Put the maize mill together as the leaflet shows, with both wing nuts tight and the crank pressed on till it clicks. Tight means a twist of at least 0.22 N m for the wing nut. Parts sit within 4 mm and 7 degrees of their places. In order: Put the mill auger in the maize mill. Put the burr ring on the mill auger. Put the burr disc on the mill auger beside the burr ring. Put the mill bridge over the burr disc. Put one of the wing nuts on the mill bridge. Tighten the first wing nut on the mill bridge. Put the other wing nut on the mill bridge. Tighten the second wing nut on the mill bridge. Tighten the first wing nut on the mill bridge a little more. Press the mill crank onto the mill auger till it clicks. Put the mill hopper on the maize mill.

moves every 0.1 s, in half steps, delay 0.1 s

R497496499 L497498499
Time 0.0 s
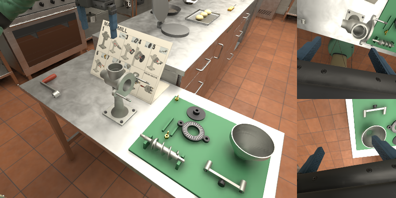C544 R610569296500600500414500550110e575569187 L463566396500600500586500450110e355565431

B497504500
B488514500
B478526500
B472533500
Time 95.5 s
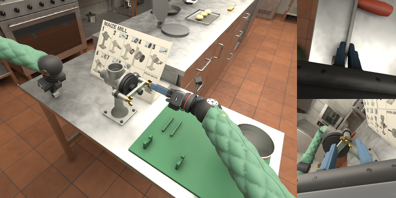C544 R510610384418500558545561565042e566595227 L388654424465588531558494581008e285575422

L522454493504486481500
L530464492505482472500
L533470492505480468500
L536472493505480468500
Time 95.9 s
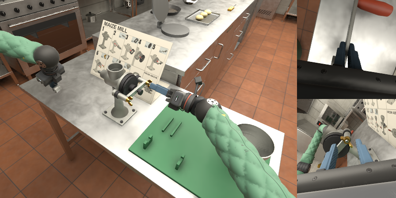C544 R510609384418499558545561565042e566595227 L393645423475592530549486586008e283572421

L536472493505480468500
L537472490507478467500
L535474491505478468500
L535474491505480468500
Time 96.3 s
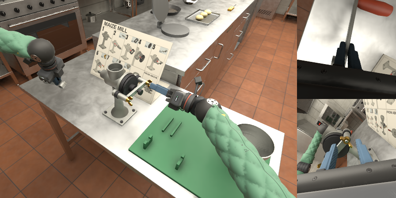C544 R510610384418500558545561565042e566595227 L401640421492595530530473591008e280573420

L536472493507480467500e500504500
L534474494508480468500e503500501
L536472493507478467500
L535476491505478468500
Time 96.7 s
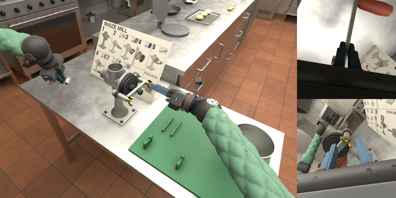C544 R510610384418500558545561565042e566595227 L409635420510593534509465593008e279574420

L536476493505478468500
L534476494505480468500
L534476494507480467500
L534478494507480467500
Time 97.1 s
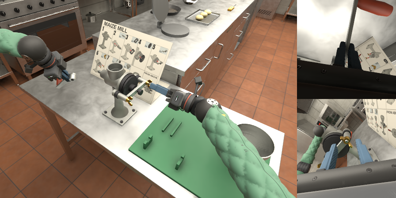C544 R510610384418500558545561565042e566595227 L416631419525588540486463592008e279576420

L534478494505480468500
L533480492505478468500
L532480493507478467500
L533480495507478467500e524516510
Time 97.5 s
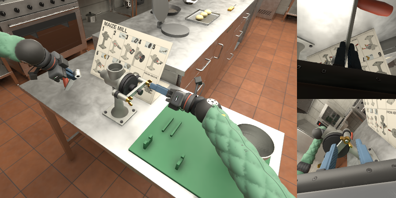C544 R510610384418500558545561565042e566595227 L424627417538579547464466587008e280579421

L531482496505480468500e528516510
L532482493505480468500
L532482493507478467500
L532484493507478467500
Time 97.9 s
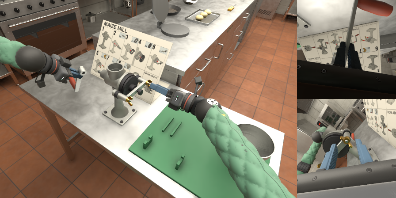C544 R510609384418499558545561565042e566595227 L431624416548567556444474579008e285582423

L533484495507478467500
L530486494505480468500
L530484494505480468500
L530484492506480469500e553530515
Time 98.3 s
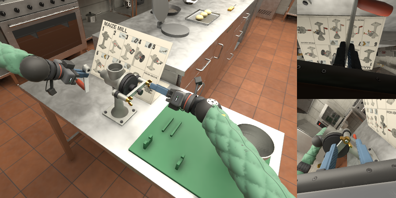C544 R510610384418499558545561565042e566595227 L439621416552553567428486568008e293588426

L531488489505482472500e559524513
L529490485504488481500
L523494484
L512496489501498497500
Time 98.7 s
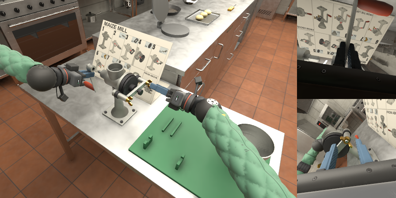C544 R510609384418499558545561565042e566594227 L445619414553541574419499558008e304593428

hold
hold
hold
L504496495
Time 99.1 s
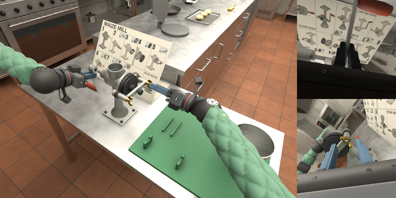C544 R510610384418500558545561565042e566594227 L447619412553540575418500557008e307594429

L511496491
L512496489
L511496491
L511496491
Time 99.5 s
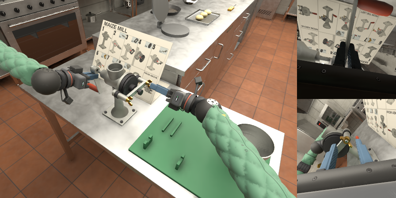C544 R510610384418499558545561565042e566594227 L450619411553540575418500558008e309594429

L511496491
Re499504510 L513496487e530498502
L518496483e533496502
Re501500512 L516496484
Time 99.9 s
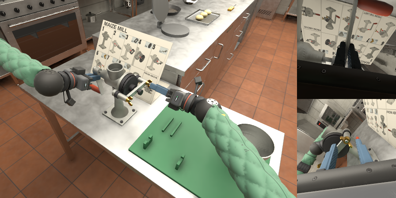C544 R510610384418500558545561565042e566594227 L453619409553540575418500557008e314594430

L512496489
L509494489
L509496489
L509496489500500500500
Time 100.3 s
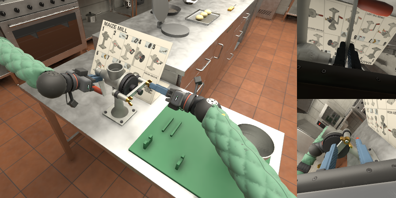C544 R510610384418500558545561565042e566594227 L455619407552540575418500557008e318592430

hold
hold
L497496492492500506500
L489496495483500511500
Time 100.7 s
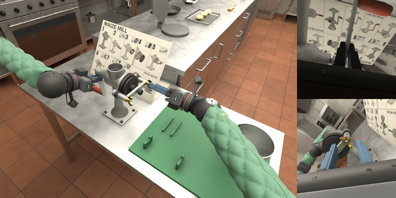C544 R510609384418500558545561565042e566594227 L455619407552541575418500557008e319592430

L486496497485500510500
hold
L492496503
hold
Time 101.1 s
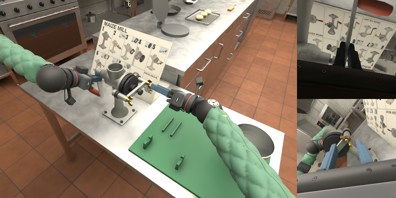C544 R511610383418499558545561565042e566594226 L454620406549550571418500557008e318591430

L494496502
hold
hold
R519504482491498487500 L496496501500500500516
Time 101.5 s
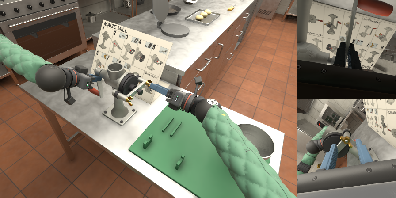C544 R510610384418499558545561565042e566594227 L454620407549550571418500557008e317591430

R540510466482498473500 L493494497
R553508457480498467500 L481482482
R554510454479498466500 L465468466
R552512455479496466500 L457464471
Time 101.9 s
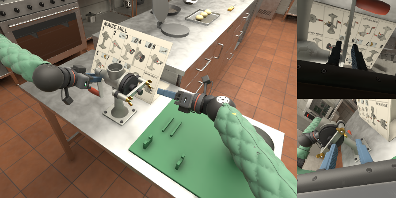C544 R519612377419520555555559559042e566589221 L451618405549550571418500557024e317591430

R550512457480496467500 L453466495
R553512457479498466500e495468489 L449468517e438484494
R553510457479498466500e496468493 L446468531
R555510456479496466500e496470493 L444468535
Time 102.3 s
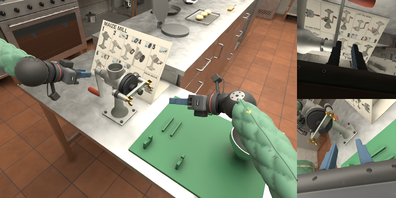C544 R530615368426546549568553552042e565582215 L442611405549550571418500557024e308587429

R554512454480496467500 L444468535
R556510455480498467500 L445468537
R558510454479498466484 L447468536
R555508456479496466500 L457476526
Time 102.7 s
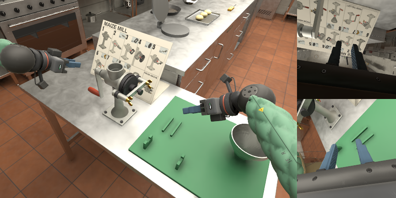C544 R542618359439568540578542546042e563578211 L431605412549550571418500557024e291585425

R555508453479496466500 L469482518e465494487
R555508456479496468500 L485490510
R556508455479498468500e498480508
R556506455479498466500e497478507
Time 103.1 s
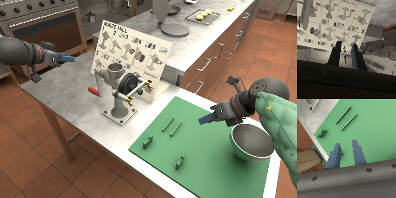C544 R555621349456586528585530543026e563575208 L426602416549550571418500557024e282584422

R555506453479496466500e498482504
R555504453479496466500e499486506
R558504454479496466500e499486506
R558504454480496467500e499488506
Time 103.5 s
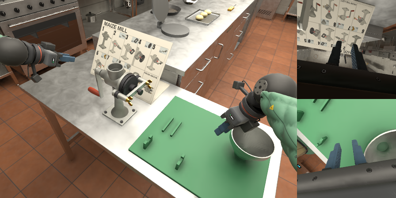C544 R567622340478597514590514541026e562572207 L426602416549550571418500557024e282584422

R555504456480496470500
R541502465483498475500
R527500475488498482500
R511498488
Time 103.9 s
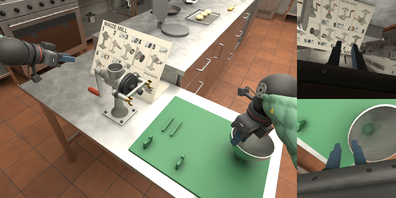C544 R578624332497600502591502541026e561571205 L426602416549550571418500557024e282584422

hold
R497496499
hold
R497500499
R496520498
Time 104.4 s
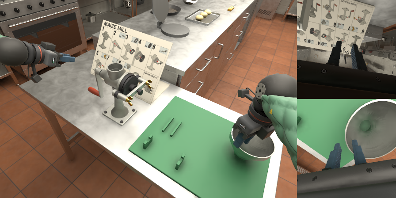C544 R579624331499600500591501542026e561571205 L426602416549550571418500557024e282584422

R494538499501500497500
R496540498
R497528499
R497512499
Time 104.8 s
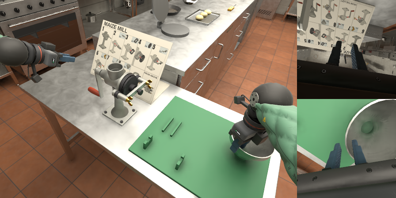C544 R579631331500600500591500542026e562573205 L426602416549550571418500557024e282584422

hold
hold
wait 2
R497496499500500500474
hold
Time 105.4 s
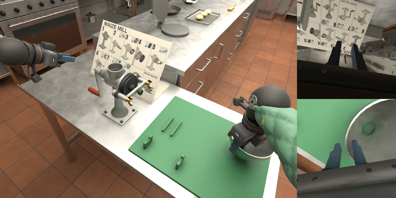C544 R579632331501600500591499542026e562574205 L426602416549550571418500557024e282584422

hold
hold
R497482499
R497456499
